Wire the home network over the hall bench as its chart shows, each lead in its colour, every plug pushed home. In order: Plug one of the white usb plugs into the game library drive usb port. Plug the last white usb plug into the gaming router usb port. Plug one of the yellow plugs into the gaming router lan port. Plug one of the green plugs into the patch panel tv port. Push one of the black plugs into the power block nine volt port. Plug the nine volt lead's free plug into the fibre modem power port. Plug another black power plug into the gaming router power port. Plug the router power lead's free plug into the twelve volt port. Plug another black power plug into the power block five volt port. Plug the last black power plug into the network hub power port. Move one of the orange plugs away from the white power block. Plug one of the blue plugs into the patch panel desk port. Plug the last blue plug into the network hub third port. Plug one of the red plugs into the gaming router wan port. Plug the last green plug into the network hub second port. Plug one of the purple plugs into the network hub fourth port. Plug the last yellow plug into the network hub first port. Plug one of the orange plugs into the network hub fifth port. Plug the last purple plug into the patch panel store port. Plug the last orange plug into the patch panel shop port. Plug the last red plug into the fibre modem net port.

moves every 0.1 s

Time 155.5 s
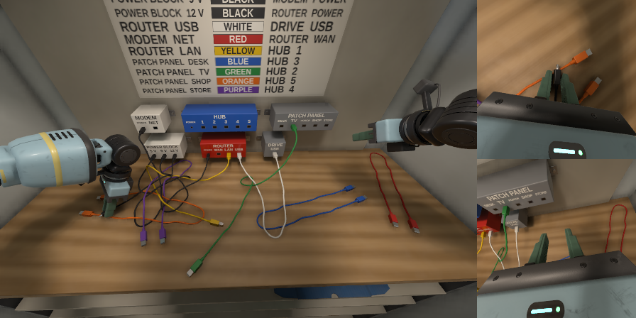C540 R589566356492564576599500511034e641534254 L397616325460584464433500574018e385541284 E500540

hold
hold
hold
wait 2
L505491503
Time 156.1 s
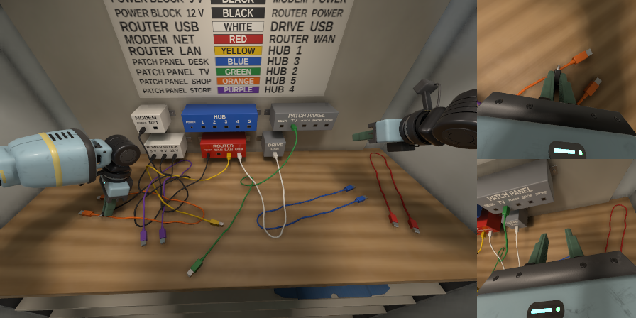C540 R589566356492564576599500511034e641534254 L397616325460584464433500574011e385542284 E500540

L510479508
L515467513e512484508
L519459516e516480510
L522452519e522476513
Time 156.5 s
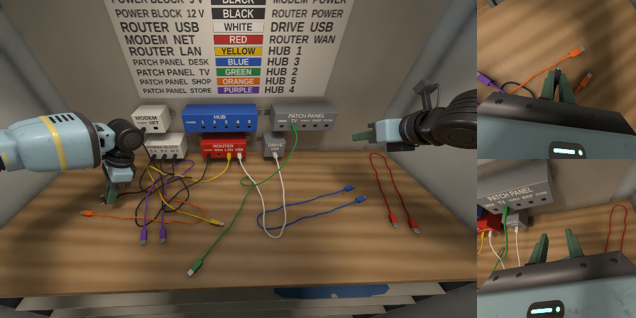C540 R589566356492564576599500511034e641534254 L402606330460584464433500574011e389536287 E500540

L525451520500502500500e525472511
L527451520501510499500e526465508
L527456519502518498500e523466503
L524464515503524496500e513473499
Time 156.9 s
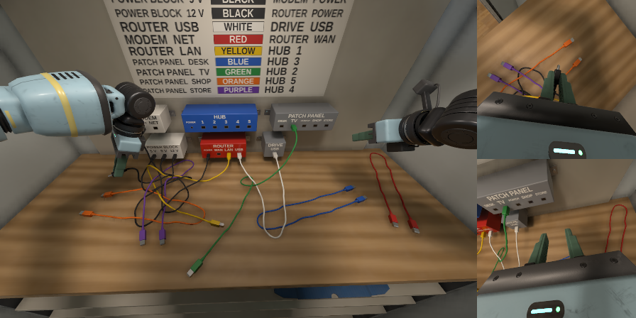C540 R589566356492564576599500511034e641534254 L414583339457585471444500583011e400522290 E500540

L522472512503529495500
L521478510503531494500
L522484509501531495500
L522488510501531496500
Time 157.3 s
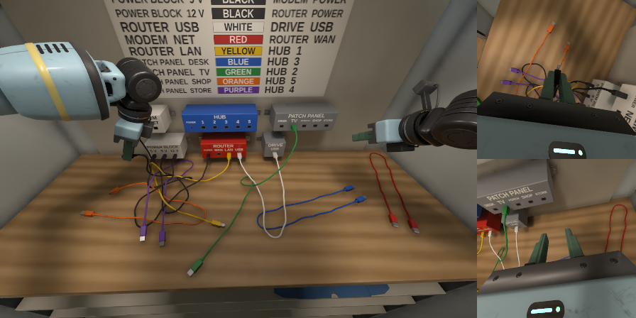C540 R589566356492564576599500511034e641534254 L423573344455589493485500599011e401516288 E500540

L523494510501531497500e501494498
L523498509500531497500e501494498
L523498509500531498500
L524498509500531499500
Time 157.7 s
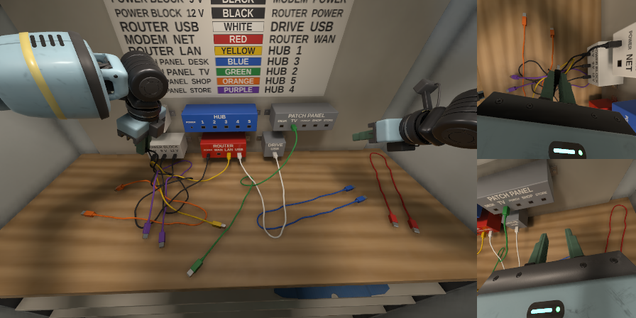C540 R588566356492564576599500511034e641534254 L431571348459591511526500597011e401514288 E500540

L524500509500531500500
L524498509501531500500
L524497508502531501500
L524497508503531501500
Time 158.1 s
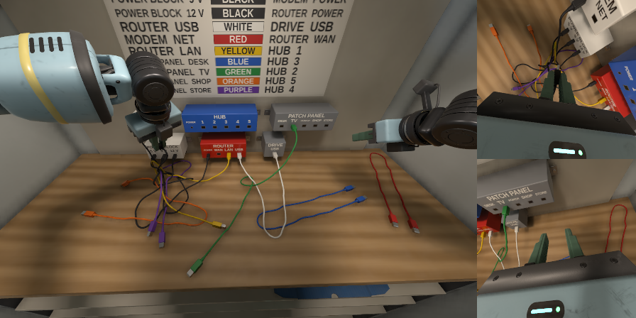C540 R589566356492564576599500511034e641534254 L443571352469590531571500571011e401515288 E500540

L524496508503531502500
L524493508504531502500
L524491508505530502500
L523492508506527501500
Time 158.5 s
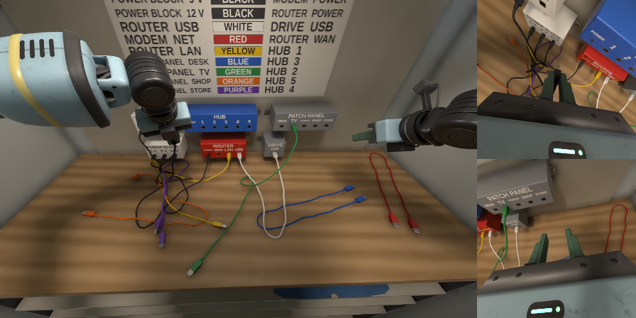C540 R589566356492564576599500511034e641534254 L452569356482588545593500537011e399516287 E500540

L520494510505524501500e497502499
L516502517504519500500e500505502
L512509523503513500500e506509507
L506514524502507500500e507511508
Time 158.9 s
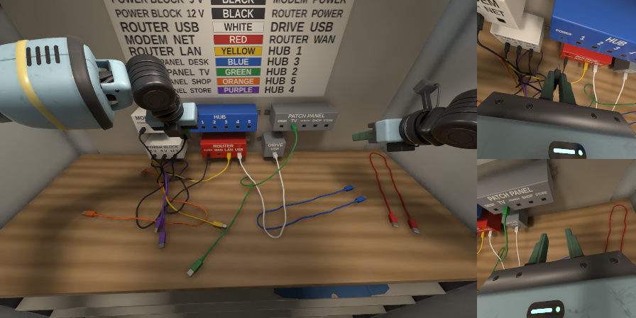C540 R589566356492564576599500511034e641534254 L460569363498584554600500503011e400518289 E500540

L502515521e508510508
L500511516
L500508511
L500504506
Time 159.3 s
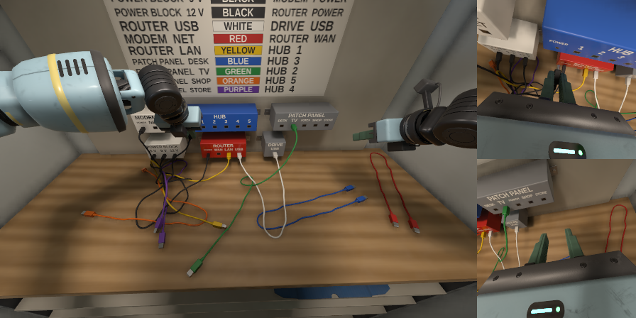C540 R589566356492564576599500511034e641534254 L460574370499584555600500501011e403522292 E500540

hold
hold
hold
hold
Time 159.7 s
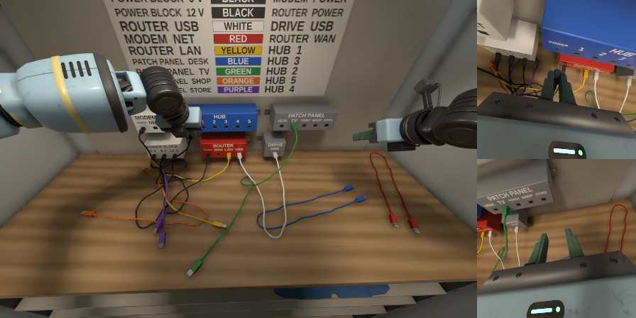C540 R589566356492564576599500511034e641534254 L460574371499584555600500501011e403522292 E500540

hold
L500500501
L499500503
L498500504
L498499505
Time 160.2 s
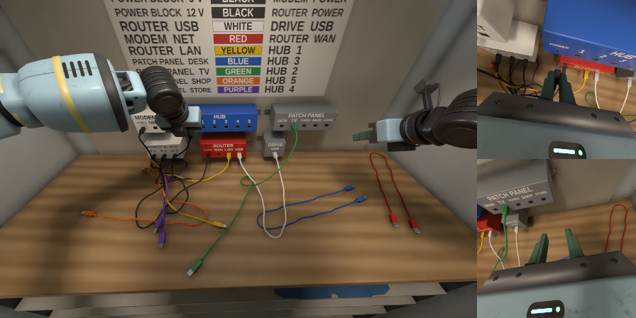C540 R589566356492564576599500511034e641534254 L460574372499584555600500501011e403522292 E500540

L498499505
L498499505
L497500504
L498500504499500500500
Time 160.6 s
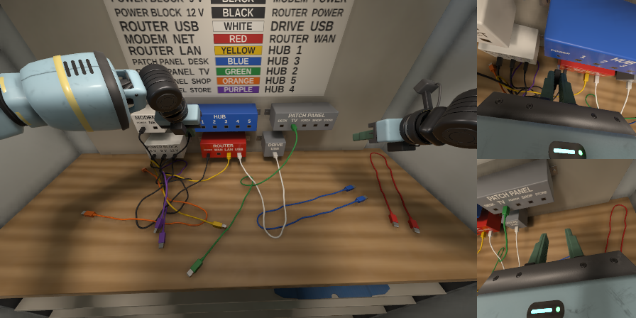C540 R589566356492564576599500511034e641534254 L459574374499584555600500501011e403523292 E500540

L498499505
L498499505
L499500505
L500500505
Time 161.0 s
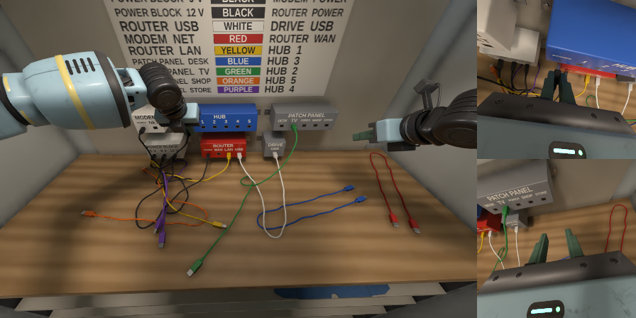C540 R589566356492564576599500511034e641534254 L458574376499584554600500501011e404523293 E500540

L500500505
L500500506
L500500506
L501500505
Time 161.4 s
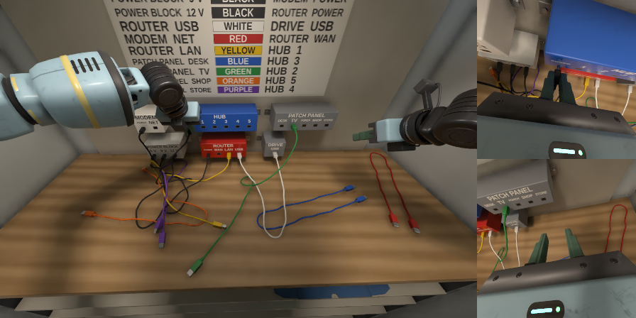C540 R589566356492564576599500511034e641534254 L458574378499584554600500501011e406524294 E500540

L500499506
L500499507
L500500509
L500500510
